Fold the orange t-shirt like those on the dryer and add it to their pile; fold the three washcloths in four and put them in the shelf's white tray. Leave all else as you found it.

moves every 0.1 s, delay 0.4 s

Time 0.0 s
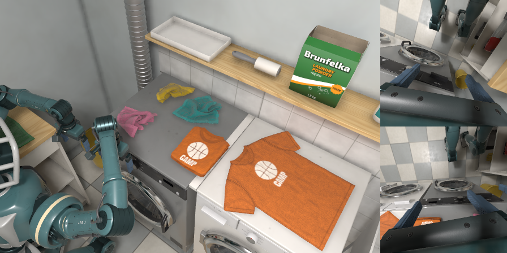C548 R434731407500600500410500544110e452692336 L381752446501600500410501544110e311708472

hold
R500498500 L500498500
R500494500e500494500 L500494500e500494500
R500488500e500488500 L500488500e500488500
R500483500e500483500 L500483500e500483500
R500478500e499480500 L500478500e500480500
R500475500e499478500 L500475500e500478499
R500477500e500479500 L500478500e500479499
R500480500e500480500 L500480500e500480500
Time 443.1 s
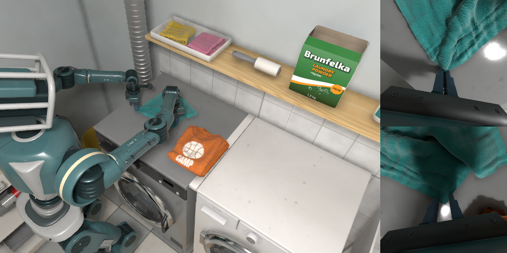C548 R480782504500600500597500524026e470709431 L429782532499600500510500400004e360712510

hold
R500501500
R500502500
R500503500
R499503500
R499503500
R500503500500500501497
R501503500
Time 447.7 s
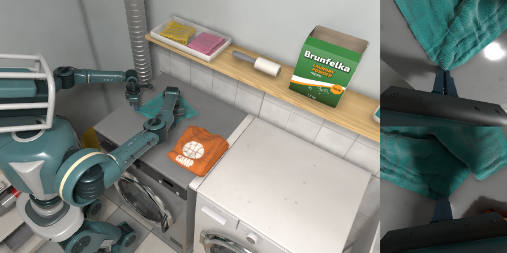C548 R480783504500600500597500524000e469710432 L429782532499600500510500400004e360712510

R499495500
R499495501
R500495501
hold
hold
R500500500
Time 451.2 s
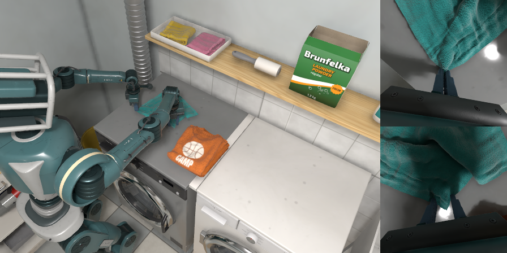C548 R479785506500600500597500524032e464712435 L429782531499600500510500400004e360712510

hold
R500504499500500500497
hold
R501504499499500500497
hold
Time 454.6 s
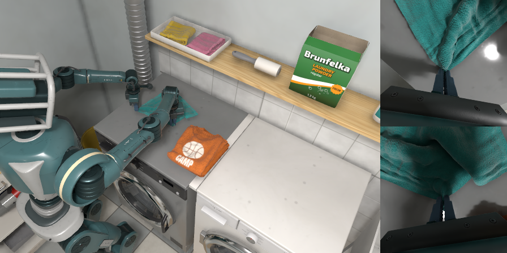C548 R479785506501600500597499524006e464712435 L429782531499600500510500400004e360712510

R489468487500492500504 L489472492500507501500
R489468486499491500500 L488472491500508501500
R488469485499491500500 L488471490500508500500
R487470484499492500500 L487471490500508500500
R487470484500492500500 L486472489499508501500
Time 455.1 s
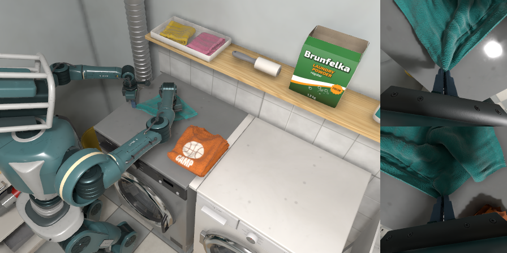C548 R476775503500600500595500531004e474705429 L426773530500600500503500400004e354707512

R487470484500492500500 L485472488500508501500
R487471483499492500500 L485472488500508501500
R486471482499492499500 L485472488500508501500
R486471482499492499500 L486473488500508501500
R487471482499492500500 L486473487500508501500
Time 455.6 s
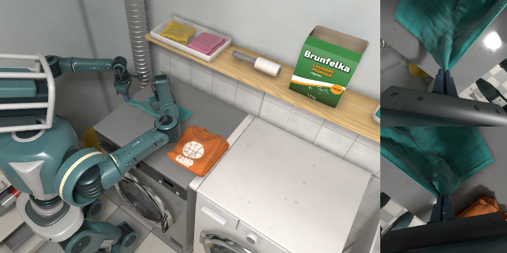C548 R470760496499600500590501544005e483695421 L421758525501600500490500401004e346700515

R487471482499492500500 L485472487500508501500
R488471482500492499500 L485472486500509501500
R487471481500491499500 L485472486500509501500
R487471481499491500500 L485473486500508501500
R487472481499492500500 L485473485500508501500
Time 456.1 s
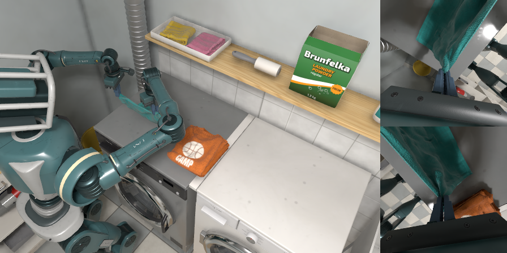C548 R461743486499600500582501558005e487687416 L413742517501600500474500404004e338694515

R487472480499492499500 L485473485500508501500
R487473479499492499500 L485473485500508501500e489482497
R487473479499491499500 L484474485500508501500e488476495
R487473480499491499500 L484474484500508501500e488473493
R487475481499492499500 L485476484500508502500e490476493
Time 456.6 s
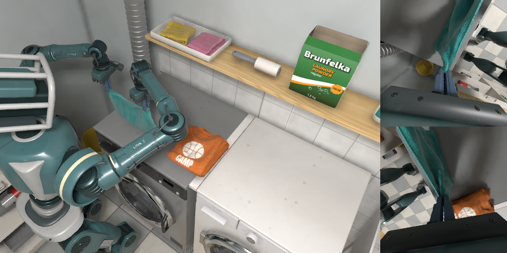C548 R453727477499600501572500569005e489679411 L405726508501600500459500409004e332688515

R489478481499493500500 L486478486500507501500
R492483485499495500500 L489484490500505501500
R496489490499496499500e498490496 L493490494500504501500
R499494495 L496495498
hold
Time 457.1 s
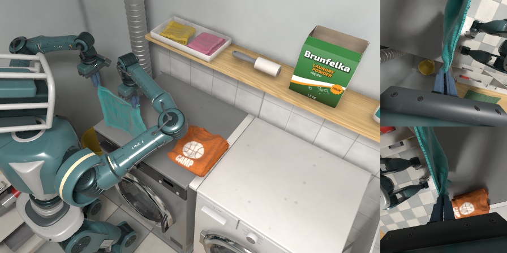C548 R445713467499600501561500579005e489672407 L398712499501600500446500416004e326676512

hold
L499500501
hold
hold
hold
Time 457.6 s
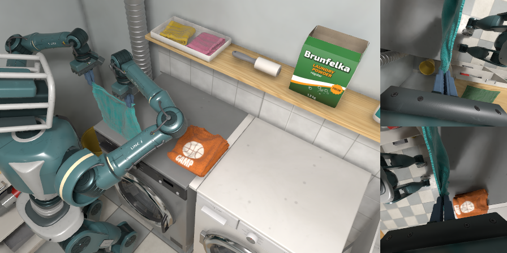C548 R441708462499600500556500583005e488669405 L395707496501600499441500419004e325674511

hold
hold
hold
hold
hold
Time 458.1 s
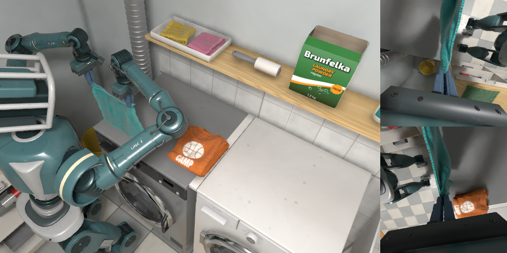C548 R441707462499600500556500583005e488669405 L395707496501600499441500419004e325674511

hold
hold
hold
hold
hold
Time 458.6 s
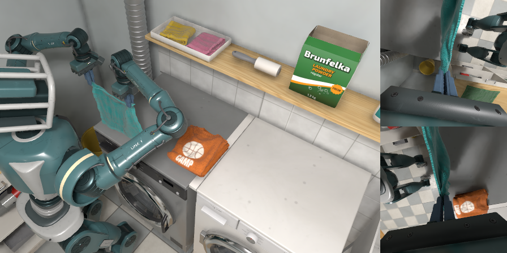C548 R441707462499600500556500583005e488669405 L395707496501600499441500419004e325674511

hold
hold
hold
hold
hold
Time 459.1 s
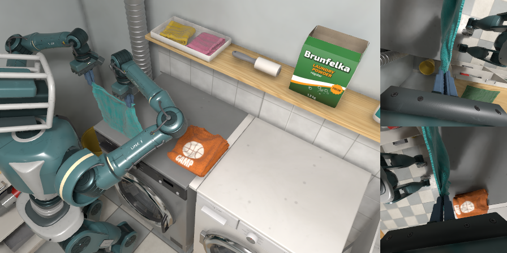C548 R441707462499600500556500583005e488669405 L395707496501600499441500419004e325674511

hold
hold
hold
hold
hold
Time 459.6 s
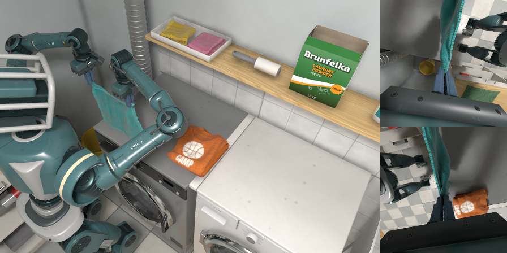C548 R441707462499600500556500583005e488669405 L395707496501600499441500419004e325674511

hold
hold
hold
hold
hold
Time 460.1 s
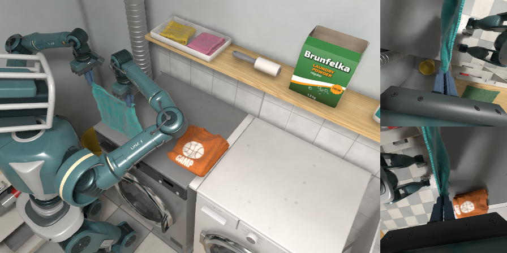C548 R441707462499600500556500583005e488669405 L395707496501600499441500419004e325674511

hold
R502500498 L499501501
R500501496 L497502499
R497502493 L495503496
R494505489 L492506491
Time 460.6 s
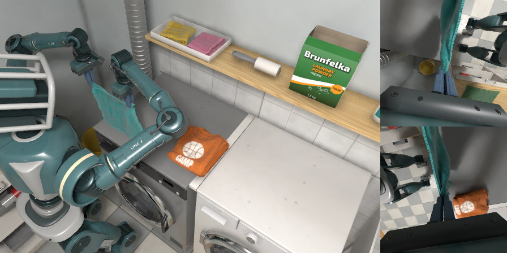C548 R441707462499600500556500583005e488669405 L395707496501600499441500419004e325674511

R491508486 L490509487501500502500
R490511484499500498500 L489512485
R490513484 L489515485
R492517487 L490518488
R495521490 L492521492
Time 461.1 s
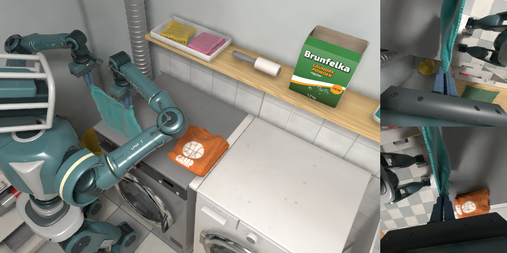C548 R440709460499600500556500583005e489669404 L393708493501600500441500419004e323674511

R498523493 L495524495
R499524495 L496525497
R500524497 L497525498
R501524499 L498524500e499507501
R506519506 L504519507
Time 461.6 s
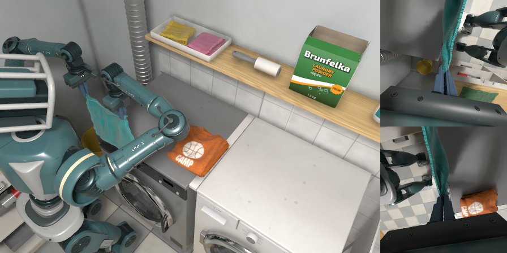C548 R434717453500600500556500583005e490671404 L388716486500600500441500419004e320677512

R512514513 L510513515
R515510517 L513510519
R516507519 L513508520
R516505519 L513506521
R516505519 L514506521
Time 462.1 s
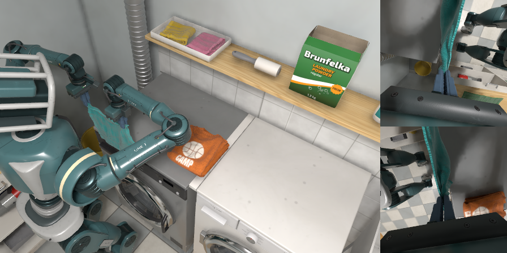C548 R434728453500600500556500583005e492677405 L388729486500600500441500419004e319682513

R516506519 L514507521
R516507518 L514508520
R516508518 L514508520
R516508519 L513508520
R516508519 L513508521e510501501
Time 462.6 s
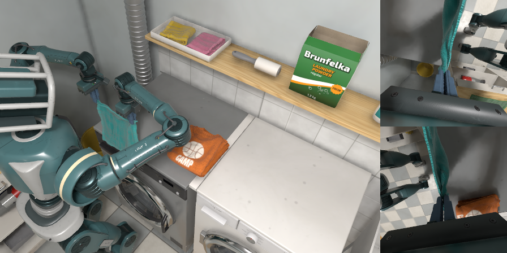C548 R441732463500600500556500583005e491681407 L396732496500600500441500419004e323685514

R516507519 L514508521e511501501
R516507519 L514508521e512503501
R516508518 L514509520e513504501
R516508518 L513509521e513502500
R516508518e493501510 L513508520
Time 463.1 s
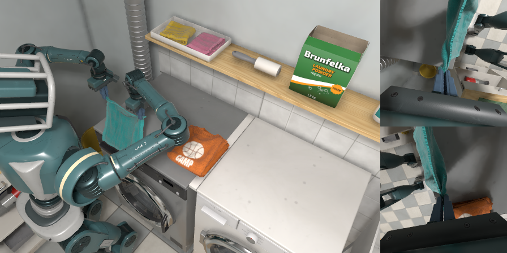C548 R449736473500600500556500583005e490684410 L403736506499600500441500419004e329686515

R516508518 L514507520
R516506519 L513508521
R516508519 L513509521
R516508519 L514509521
R516508518 L514509520
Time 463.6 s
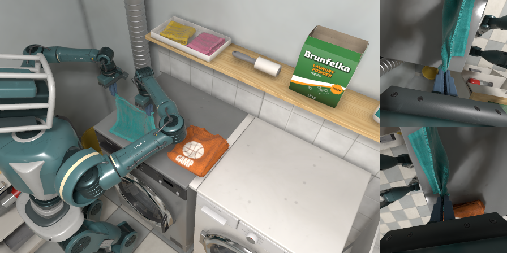C548 R456741483500600499556501583005e487686415 L411740516499600500441500419004e336688515

R516507518 L513509520
R515507517 L512508520
R514506516 L511507518
R511505512 L509506514
R508503507 L506504510
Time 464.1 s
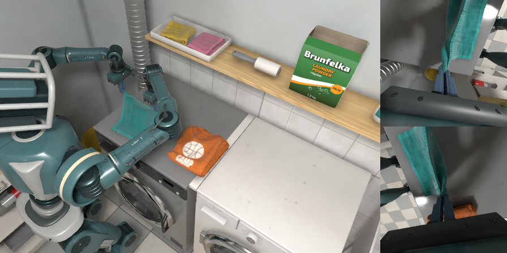C548 R464744493500600500556500583005e483689421 L418744527499600500441499419004e345690514

R505502503
hold
L499501502
hold
hold
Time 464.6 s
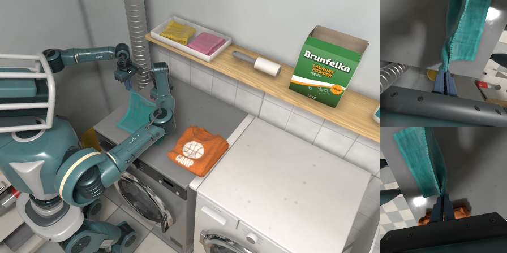C548 R469747501500600500556500583005e477691426 L423747534499600500441500419004e352692513

hold
R505501501 L500503500500499500500
R507504503 L502505499500497500500
R510508504500498500500 L503508497500495500500
R512511505 L504510495500492500500
R511513504500498499500 L504512492500489500500
R509514501500499499500 L502514491500488500500
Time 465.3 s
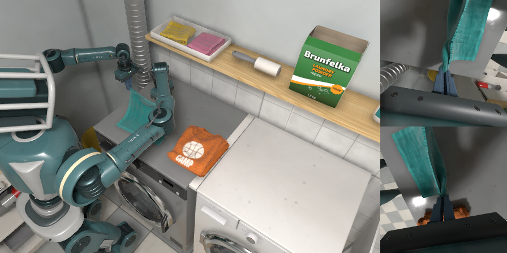C548 R470748501500600500556500583005e477691427 L424748534499600500442500419004e352692513

R504513495500504499500 L498514489501488500500
R499512489500510499500 L494513486500488500500
R494510485500511500500 L491511485500489501500
R492508484500510500500 L490510485500490501500
R492508483499510500500 L490509485500490500500
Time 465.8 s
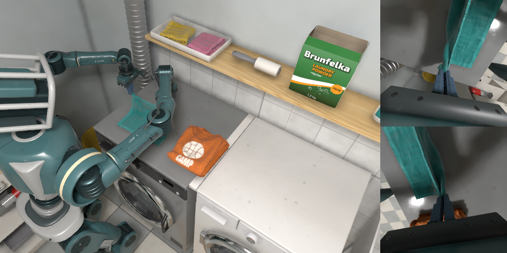C548 R474753503500600500554500584005e475695429 L426752531500600500453500412004e353694513

R492508484499510500500 L490509486500490500500
R492509484500511500500 L490510486500490501500
R493511484500512499500 L491512486500489501500
R494512485500512499500 L492513486500489500500
R494513487500512500500 L492514487500488500500
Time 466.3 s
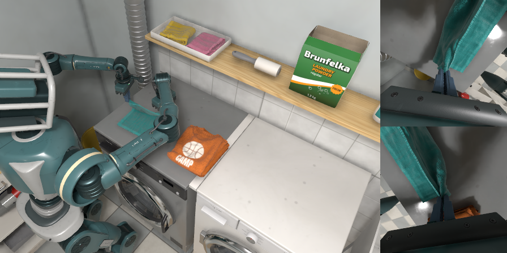C548 R471759496500600500568500573005e482696422 L422758523500600500473500404004e347696514

R494514487500512500500 L492515488500488500500
R494515487499512500500 L492515488500488500500
R494515488499511500500 L493515488499489501500
R495515489500511499500 L493515488500489501500
R495515490500510499500 L494515489500490500500
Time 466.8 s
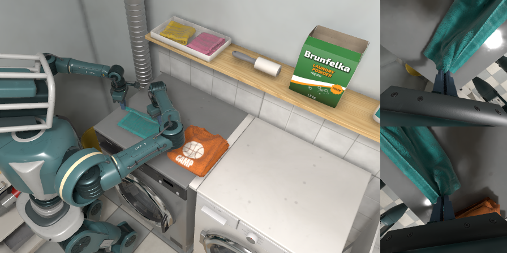C548 R467764489501600500580499559005e487698417 L417763516500600500491500400004e343699515

R496513491500509500500 L494514491500491500500
R497510493500507500500 L495511494500494500500
R498507496500505500500 L497507496500496500500
R499504498 L499503498
hold
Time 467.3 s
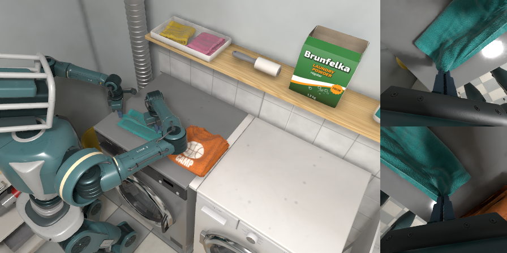C548 R463772482501600500592499540005e489701414 L413772509500600500514500401004e340702515

L500500500
hold
hold
R500501499 L499501499500499500500
R499502497500501500500 L499502498
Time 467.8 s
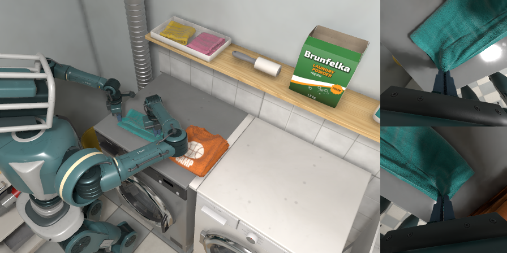C548 R462776480500600500594500533005e489703413 L412776507500600500520500402004e340704515

R497504495 L498503497500498500500
R497505494500502500500 L497504496
R496505494 L497504495500498500500
R496504494500502500500 L497504495500498501500
R497504495 L498504496500498501500
R498503497 L499503497
R499501498500501500500
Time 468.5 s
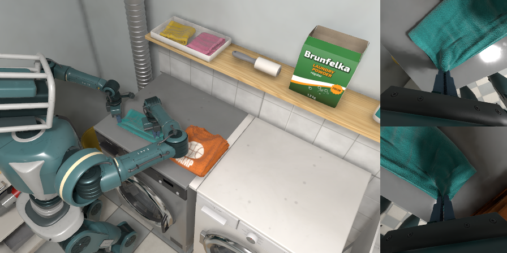C548 R461777478500600500595500531005e490704412 L411777505500600500522500402004e339705515

hold
R500500500
hold
hold
hold
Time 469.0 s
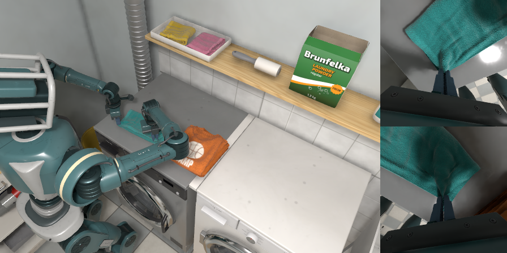C548 R459779476500600500596500530005e491704411 L411779504499600500524500403004e339705515

hold
R500503500 L499503500
R500506501 L499506501
R500508501 L500507501
R499507500 L500506500e501499500
R499504499
R500501500
L500501500
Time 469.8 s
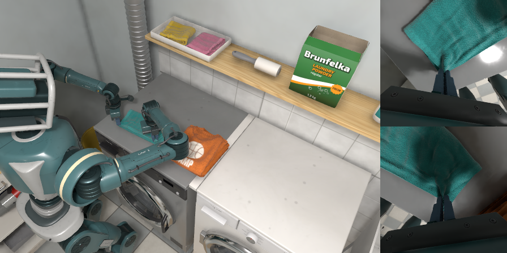C548 R459780476500600500596500529005e490705411 L410780504499600500524500403004e339706515

L500501500500500499500
R500500500 L500500500
hold
R500500500500500500522 L500500500500500500519
hold
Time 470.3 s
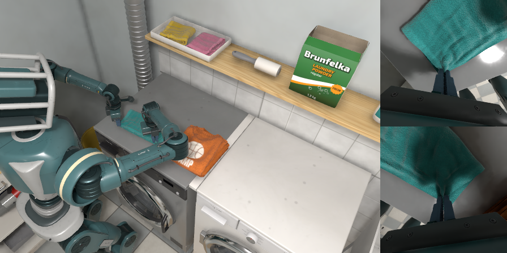C548 R459782476500600500596500529005e490706411 L410781504500600500524500403004e339706515

hold
hold
hold
hold
hold
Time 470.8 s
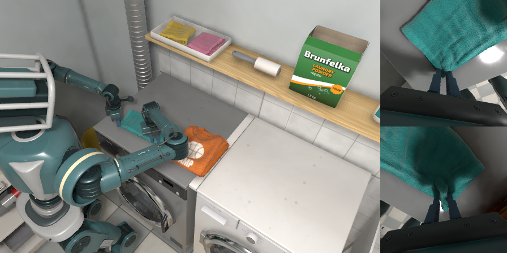C548 R459782476500600500596500529025e490706411 L410782504500600500524500403018e339706515

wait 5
R500494499 L500494500
R500488498 L499489500
R501486498 L499487500500499501500
R501487498500500501500 L499488500
R501492499 L500492500
hold
hold
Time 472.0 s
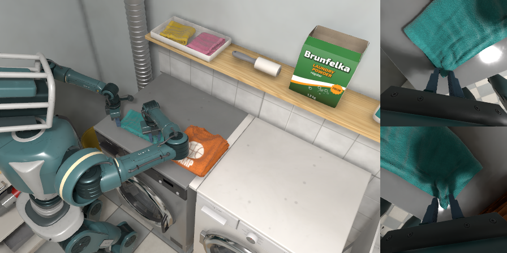C548 R459780476500600500596500529027e491705411 L410780504500600500524500403023e338705515

hold
R501497498500498500500 L501498500501499498540
R502493497500497500500 L502496500502497496540
R503487494500495500500 L504493499503494494540
R505484491500492500500 L506491499503492492536
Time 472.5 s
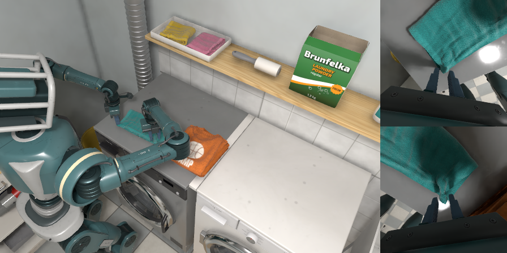C548 R459776475499600500596501529027e491703410 L410776504500600500525500403023e338703515

R506482489500491499500 L507489499504491490500
R506480488500490499500 L508489499504490489500
R506480487500490500500 L508490499504490489500
R506482486500490500500 L509493498505490489500
R506484486499490500500 L510496498505490489500
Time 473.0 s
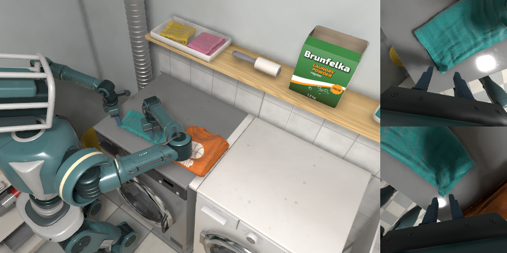C548 R461770472500600500592500539027e493700407 L412772503510599505534501406055e335703515

R506485486499490500500e505489487 L511498498505489490500
R506487486500490500500 L513499498507489491500
R506488486500490500500 L515500497508489492500
R505488485500490500500 L517501496507489493500
R504488485500490500500 L518502497507488493500e524507498
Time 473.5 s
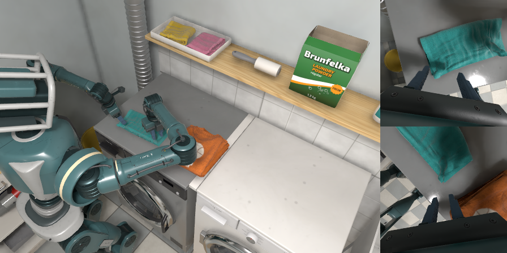C548 R464761466500600500584500554027e497695399 L416768503527595516550501414068e331703515

R504489484499490500500 L519502497508488493500e527507497
R505490484499489500500 L519503496508488493500
R505490484500489500500 L520505496507488492500
R505491483500490500500 L521506496507489492500
R504492483499491500500 L520507495507489493500
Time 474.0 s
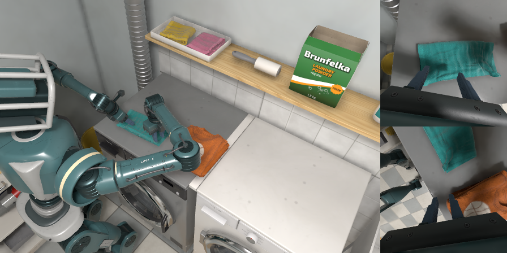C548 R467753457500600500571499570027e500691390 L426769501535586537570503428068e340707515

R504493484499491500500 L519506495507490494500
R503495488500493500500 L515506496505493495500
R502497492500496500500 L510504498503495497500
R501498496 L505502499
hold
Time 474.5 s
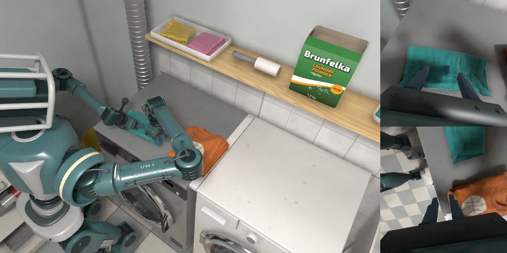C548 R470748448501600500556500583027e502689381 L437772499536574556584501445068e355715510

L500500500
hold
hold
L500502501
L501505502
L502508504
